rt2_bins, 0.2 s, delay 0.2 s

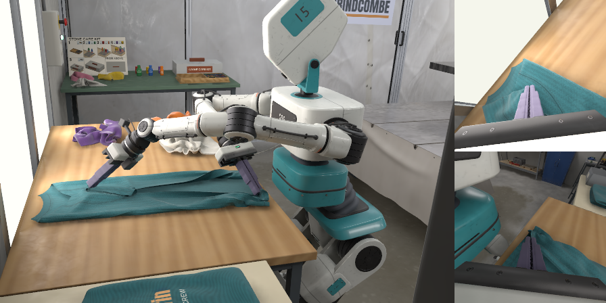R 252 89 28, -30 72 -62, 92 39 0, 2. L 746 -51 39, 69 -22 -69, -59 -72 -36, 2. Base. Camera 688 1273 606, -26 -91 -34, -96 26 3

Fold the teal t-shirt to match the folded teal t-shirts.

0 128 128 128 128 128 128 253 128 128 128 128 128 128 255 128 128 128
